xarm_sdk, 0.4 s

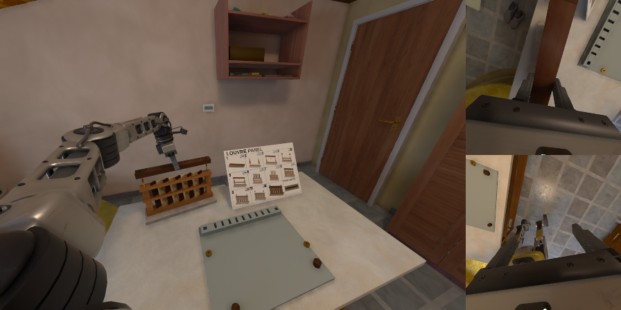R 320 -220 411, 0 0 -100, 0 -100 0, 110. L 432 652 245, 16 -7 -98, -42 -91 0, 37. Base. Head 39 25. Camera 112 58 584, 70 57 -42, 63 -78 0
right.set_servo_cartesian([320.2, -219.9, 411.3, -179.9, 0.0, 0.0])
right.set_gripper_position(850)
left.set_servo_cartesian([432.1, 651.6, 245.2, -179.8, -10.1, -24.7])
left.set_gripper_position(289)
base.move(0.0, 0.0, 0.0)
head.move(39.0, 24.9)

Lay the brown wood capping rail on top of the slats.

left.set_servo_cartesian([431.5, 649.9, 229.9, -179.8, -10.1, -24.7])
left.set_gripper_position(213)
